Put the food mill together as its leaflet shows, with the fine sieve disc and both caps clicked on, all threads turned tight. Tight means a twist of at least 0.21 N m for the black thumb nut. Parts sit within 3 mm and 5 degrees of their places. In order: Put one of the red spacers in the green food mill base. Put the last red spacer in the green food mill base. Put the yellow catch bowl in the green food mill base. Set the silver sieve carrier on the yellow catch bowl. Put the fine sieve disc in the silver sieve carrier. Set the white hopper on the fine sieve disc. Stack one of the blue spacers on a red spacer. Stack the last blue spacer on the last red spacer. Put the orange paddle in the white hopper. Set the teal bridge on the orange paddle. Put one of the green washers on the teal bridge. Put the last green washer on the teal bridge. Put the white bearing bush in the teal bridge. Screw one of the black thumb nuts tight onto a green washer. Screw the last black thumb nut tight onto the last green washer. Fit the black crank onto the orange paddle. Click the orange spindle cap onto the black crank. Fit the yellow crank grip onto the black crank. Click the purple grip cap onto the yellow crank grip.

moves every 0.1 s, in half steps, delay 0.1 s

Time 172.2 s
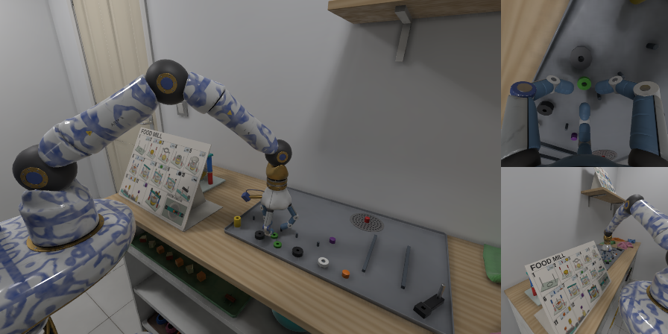C522 R519614405500600499549501587036t500474633i522513633m478513633e454505392

R501530498t500502500i499500500m500499500
R500524500i498499500m502499500
R500518500
Ri499499500m501499500
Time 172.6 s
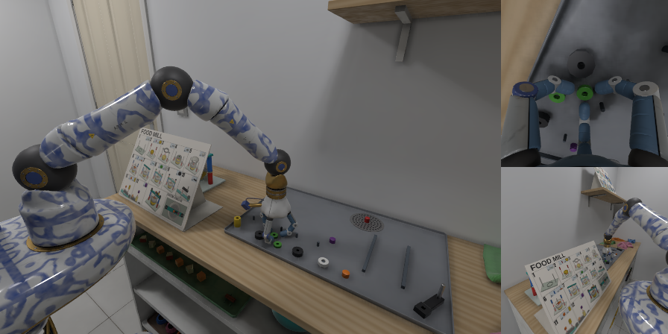C522 R520621405501600499549500587033t500476633i521513633m478513633e456508392

R500502500
Rt500502500i498499500m502499500
Rt500507500i493496500m507496500
Rt500500499i499499500m501499500
Rt500502499i497498498m504498498
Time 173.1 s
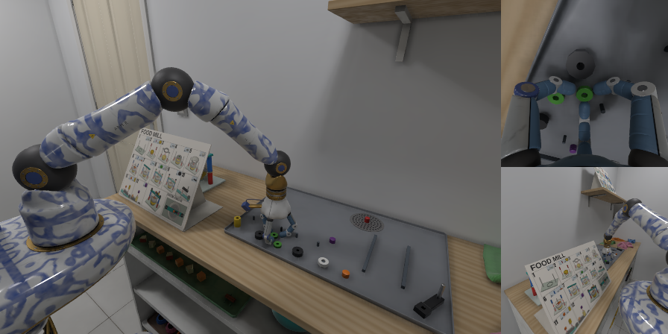C522 R520621405501600499549500587027t500479632i518511632m481511632e456509392

Rt500503498i495497497m505497497
hold
hold
hold
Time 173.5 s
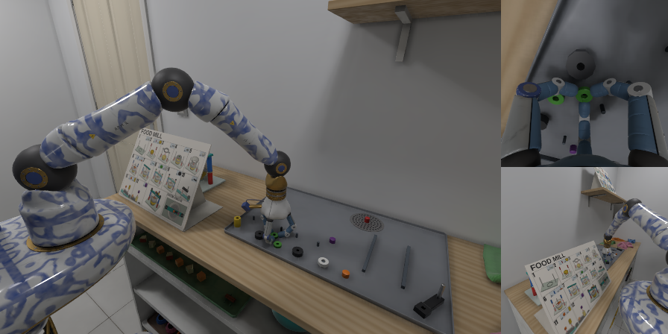C522 R520622405501600499549500587020t500481631i515509631m484509631e456509392

R500492500
R499482502
R497466503
R494452511500498500500
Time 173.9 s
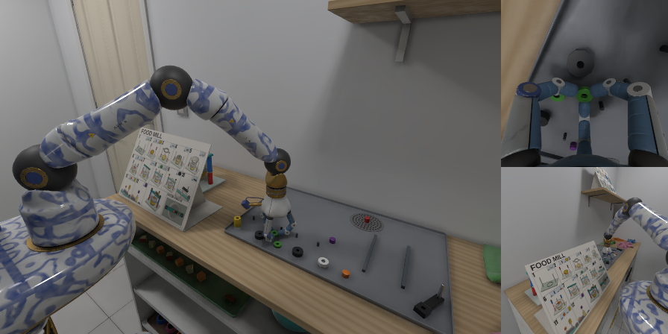C522 R519619405501600499549500587020t500481631i515509631m484509631e456508392

R484452529500488500500
R474460553500476500500
R462464578499466502500
R452464596499460502500
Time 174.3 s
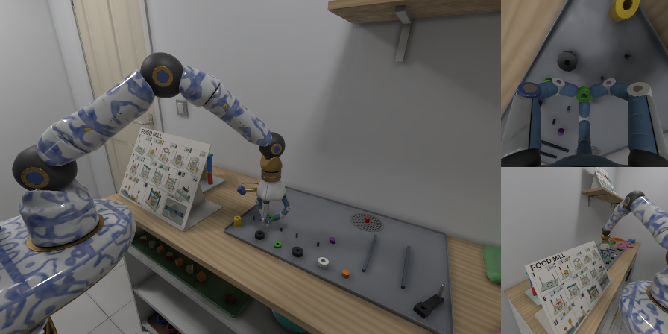C522 R515609414501600499537500593020t500481631i515509631m484509631e451502394

R447462605500456500500
R446460607500456500500
R447462605499456502500
R448464607499454502500
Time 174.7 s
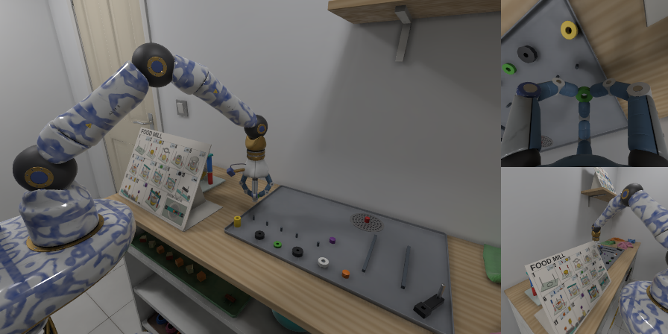C522 R505602433501600499509501600020t500481631i515509631m484509631e444496402

R447462605500448500500
R444462602500440500500
R438462600500438500500
R435462597500444500500
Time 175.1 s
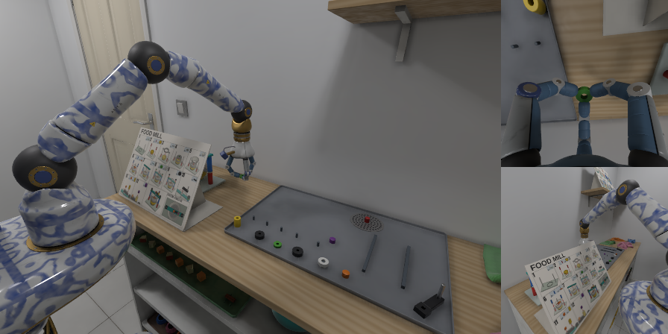C522 R492593459501600499464502593020t500481631i515509631m484509631e438495409

R428462590502456501500
R421462588501464503500
R416462582499466502500
R414464577500468500500
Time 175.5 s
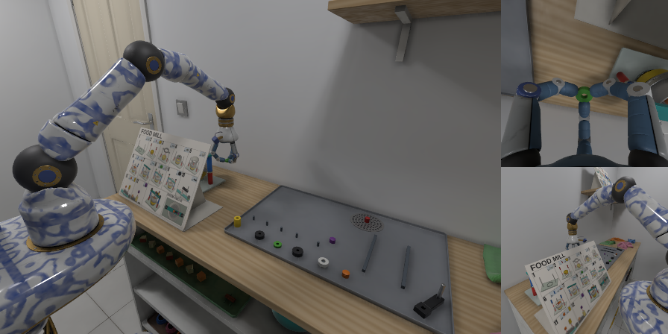C522 R478585477501600499438501578020t500481631i515509631m484509631e432494416

R418468566500470500500
R426470554500472500500
R446480537501480503500
R470488520502488501500
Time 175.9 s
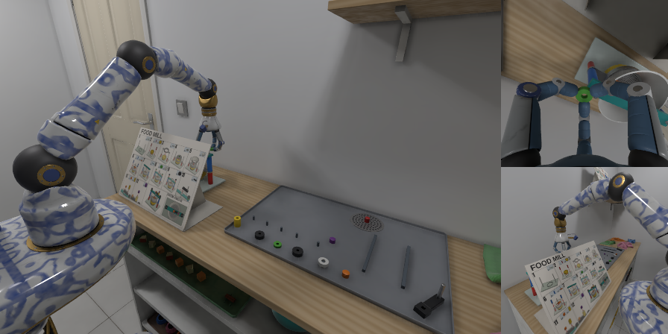C522 R459577493502600499420502560020t500481631i515509631m484509631e425493422

R487494508500494500500
hold
R497500501
hold
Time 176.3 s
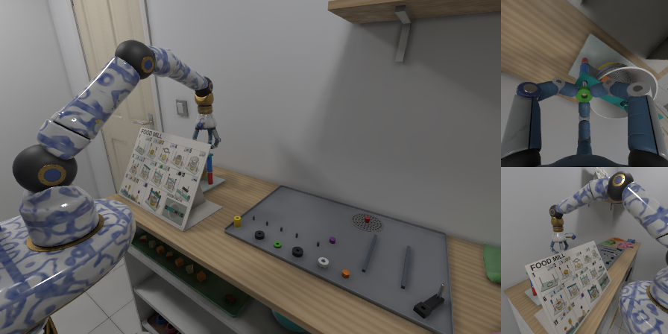C522 R456576495502600499418502557020t500481631i515509631m484509631e424493423

hold
R501502498500498500500
R503504499
R503506499
R500510500
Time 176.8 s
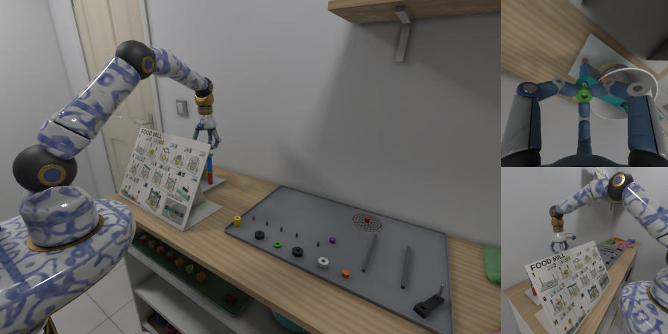C522 R456577495502600499417502556020t500481631i515509631m484509631e424493423

R500510500
R500508500
hold
R500502500
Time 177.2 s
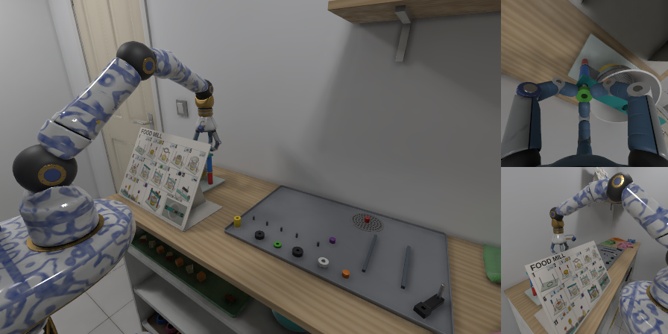C522 R456579495502600499417502556020t500481631i515509631m484509631e424494423

R500502500
hold
hold
hold
R500504500
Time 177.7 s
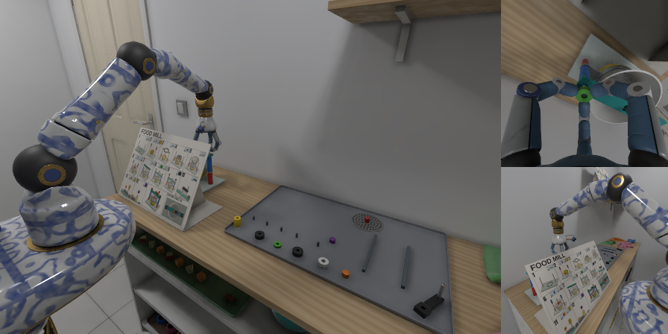C522 R456579495502600499417502556020t500481631i515509631m484509631e424494424

R500510500
R500514500
R498516499
R498516499
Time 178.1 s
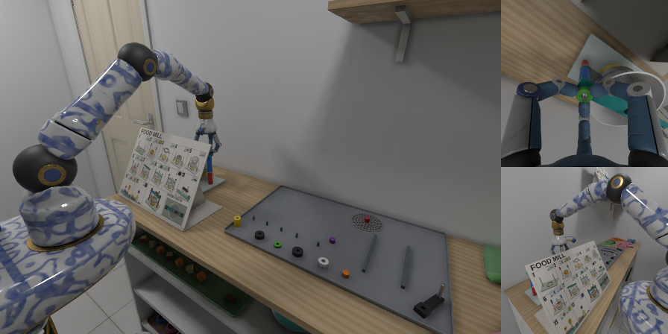C522 R456582495502600499417502556020t500481631i515509631m484509631e425494424

R500512500
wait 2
Ri497499499m503499499
Rt500501500i499500500m501500500
Rt500499500i501500500m499500500
Rt500498500i501501500m499501500
Rt500498500i502501500m498501500
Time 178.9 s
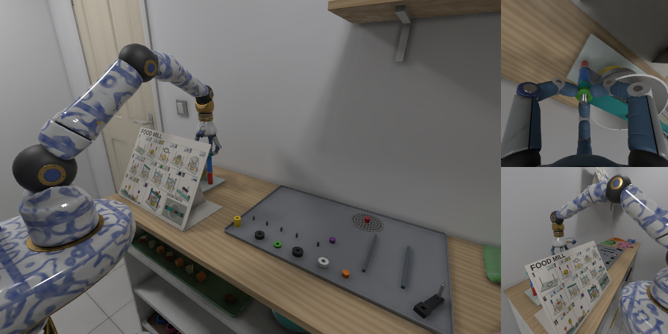C522 R456584495502600499417502556022t500480631i516509631m484509631e425495424

Rt500497500i502501500m498501500
Rt500497500i504502500m497502500
Rm496502501
Ri503502501
Rm497502501
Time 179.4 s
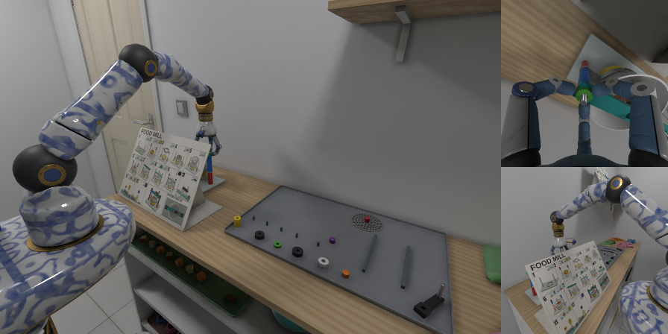C522 R456584495502600499417502556027t500477632i518510630m482510630e425495424

hold
hold
hold
R501486498m499501501
R506472494500502500500t500499500i502501501m498501501
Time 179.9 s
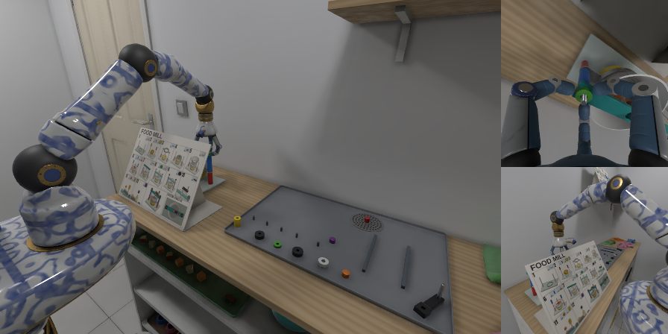C522 R456584495501600499417502556031t500476631i520511631m479512631e425495424

R525474475500506500500
R550488451500508500500t500499501
R572508429500512500500t500499501i501501501
R582526415500514500500m500501501
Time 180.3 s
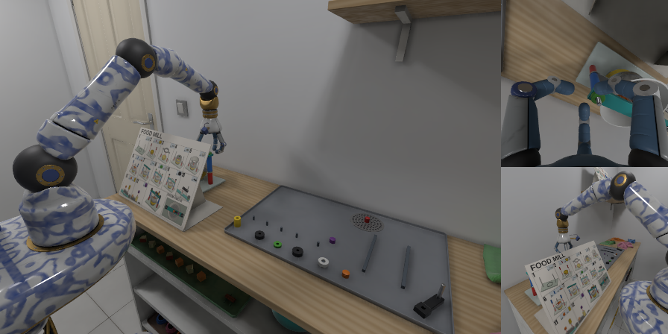C522 R463579487502600500420502560034t500475632i521512632m478512632e426492420

R589534409500516500500
R589534409500516500500
R587534408500516500500
R584536403500516500500
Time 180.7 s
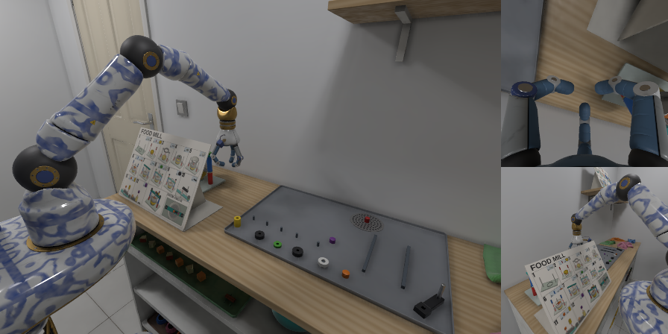C522 R480586470501600500427501568035t500474632i522513632m478513633e433492411

R577536401500516500500
R572536397500516500500
R567536391500516500500
R561536390500516500500
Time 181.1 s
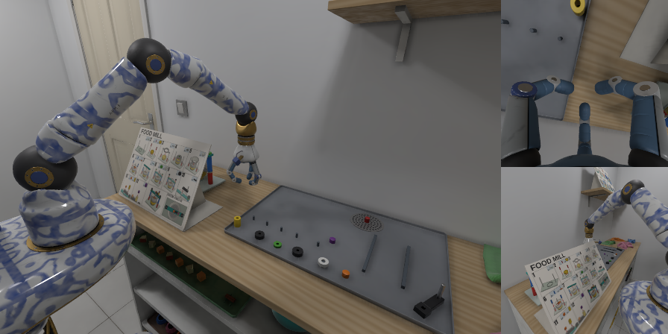C522 R499595445500600500437500577035t500474632i522513632m478513633e441494402

R554534387498516499500
R551534384498516499500
R547536383500516500500
R544536384500514500500
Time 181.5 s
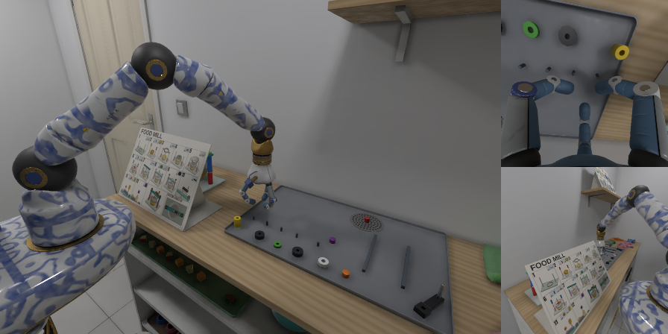C522 R511603420500600500447500585035t500474632i522513632m478513633e448497392

R542532392498514499500
R537526407498512499500
R526518433501508498500
R515512461501506498500
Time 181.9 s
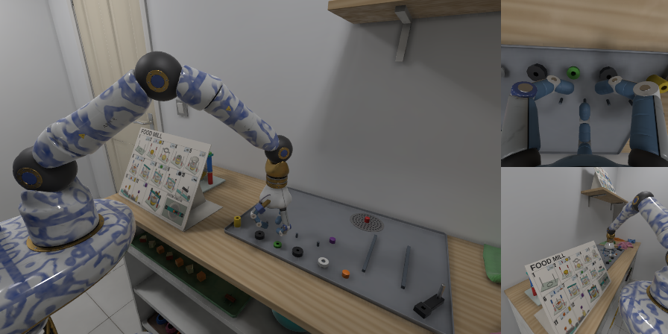C522 R518609399499600499454500589035t500474632i522513632m478513633e453502382

R507506484
R504502493
hold
hold
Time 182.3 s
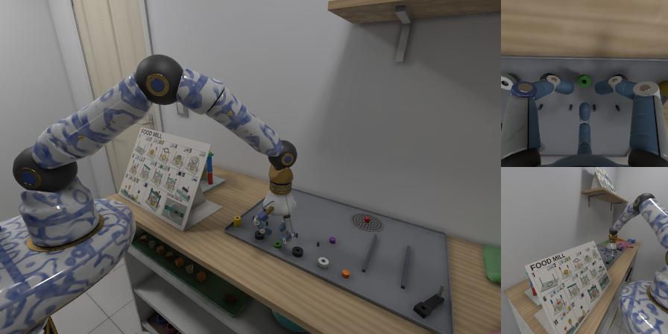C522 R521611394500600500456500590035t500474632i522513632m478513633e455503379

hold
R500506500
R500516500t500503499i497498498m503498498
R502526501t500502500i499499500m501499500
R502530501498500499500t500502499i498499499m502498499
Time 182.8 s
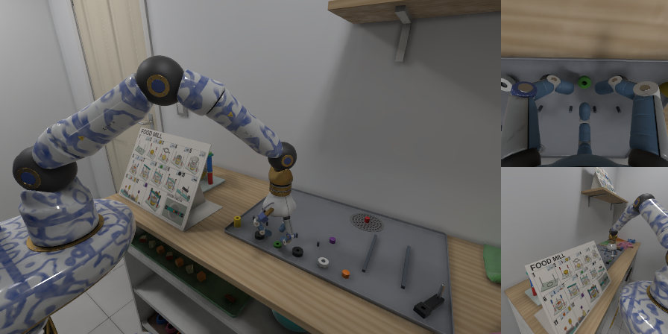C522 R521612394500600500456500590034t500475632i521512632m478513632e455504379

R500532500t500503499i496498498m504497498
R500530500t500501501i499499501m502499501
R500524500t500500501i499499500m501500500
R499516502t500500501i501500502m499501502
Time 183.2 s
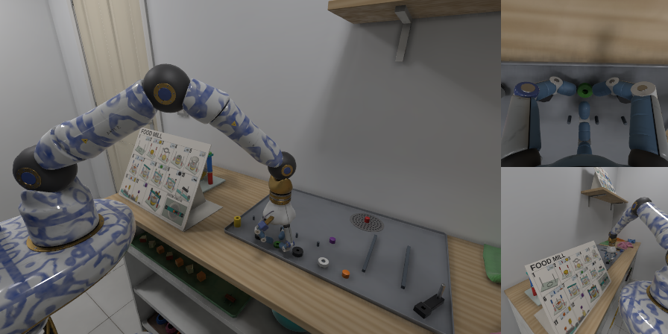C522 R521619394500600499457501590027t500478632i518511631m482510631e458508380

R499508502
hold
Rt500502500i498499500m502499500
Rt500505500i496498500m504498500
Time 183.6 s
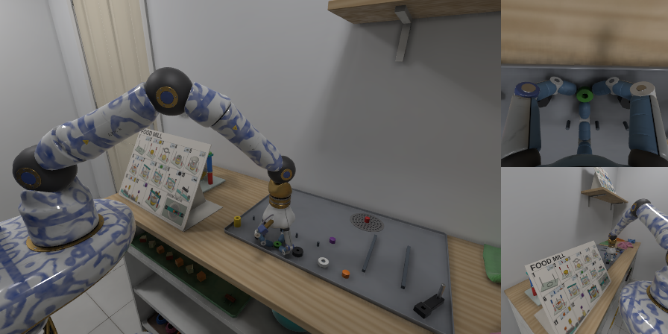C522 R521621394500600499456501590028t500478632i519511632m481511632e458509380

hold
Rt500504500i496498500m504498500
Rt500499499i499500499m501499499
Rt500501498i496498497m503498497
Rt500502498i495497497m505497497
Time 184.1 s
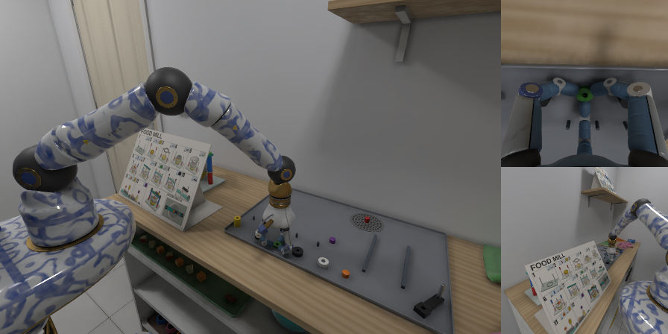C522 R521621394501600499456501590021t500482633i516509632m484510633e458509380

hold
Rt500503499
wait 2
R500492500
R500482500
R500462506
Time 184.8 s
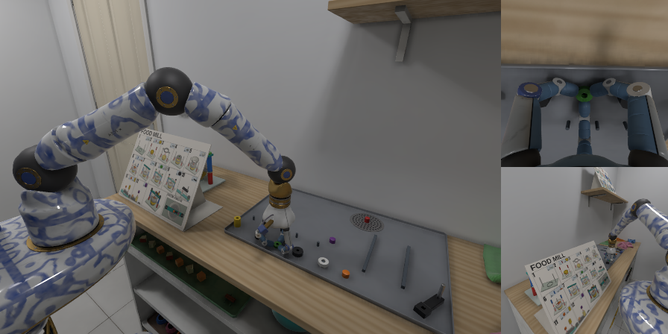C522 R521621394500600499456501590020t500482632i516509632m485509632e458509380

R496446520500502500500
R486448554500506500500
R480456586499510502500
R477460610499512502500
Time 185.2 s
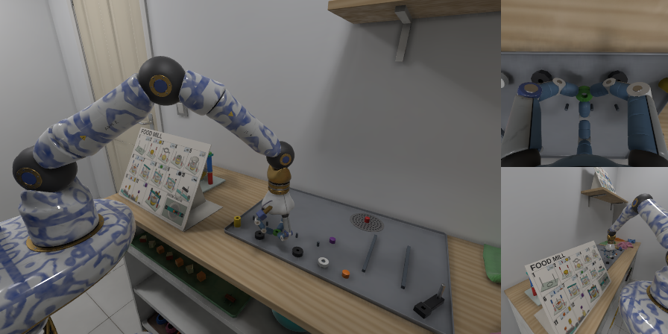C522 R520611399501600499458501591020t500482632i516509632m485509632e454503382

R473462620500512500500
R469462620500512500500
R465460621502510501500
R456460616502508501500
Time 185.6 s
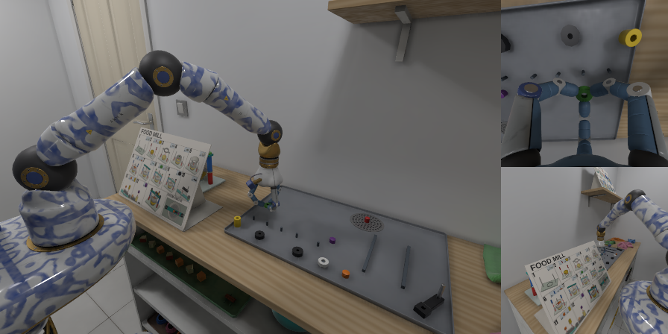C522 R514603425501600499467502594020t500482632i516509632m485509632e450500396

R446458613500510500500
R436458605500512500500
R427458600500512500500
R420458592500514500500
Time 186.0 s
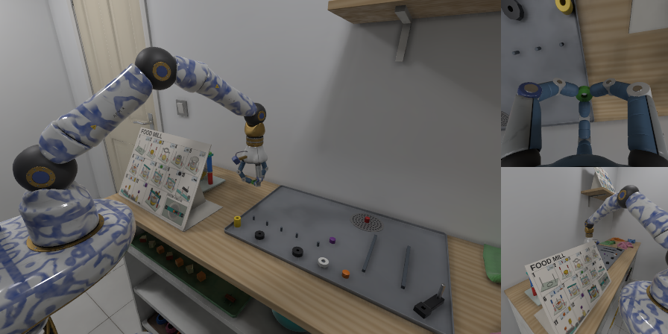C522 R503594450501600499474501597020t500482632i516509632m485509632e442497407

R412458589502518501500
R407458583501516503500
R402460580499514502500
R403460578500512500500
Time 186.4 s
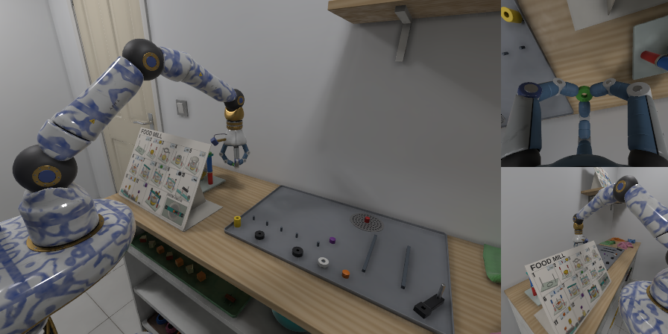C522 R484584469501600499486501599020t500482632i516509632m485509632e432492415

R401458577500512500500
R403458578501512503500
R405458578501512503500
R403460578500512500500
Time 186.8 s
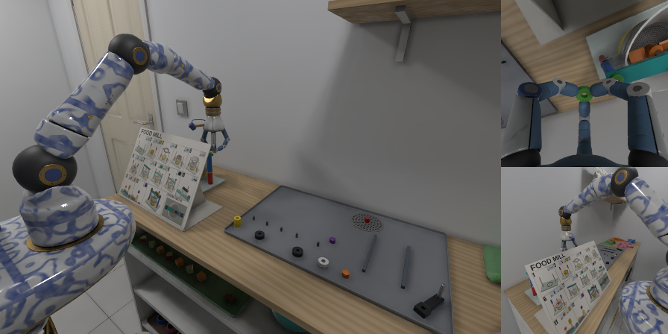C522 R462575487501600499496501600020t500482632i516509632m485509632e421490421

R403460578500512500500
R403460578500512500500
R403460578501514503500
R406460575501514503500
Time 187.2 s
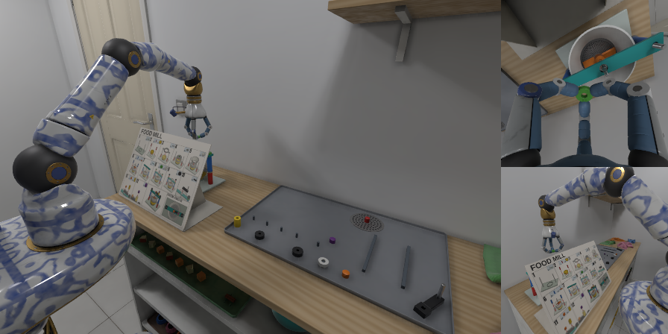C522 R441566504501600499505501600020t500482632i516509632m485509632e412492430

R411466572500514500500
R421490562500512500500i496497498m504497498
R437520551
R463554530
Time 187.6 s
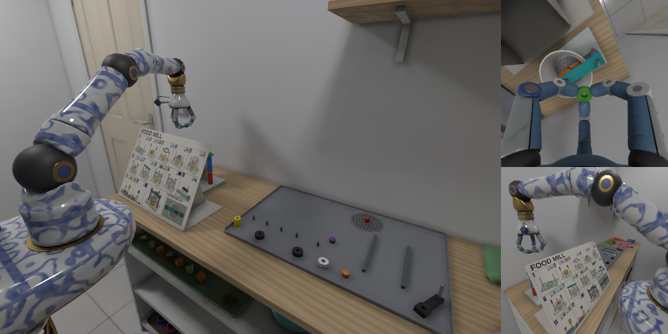C522 R421560520501600499516501599020t500482632i516508632m485509632e403501441

R485574514
R497562503
R502538501
R502520501
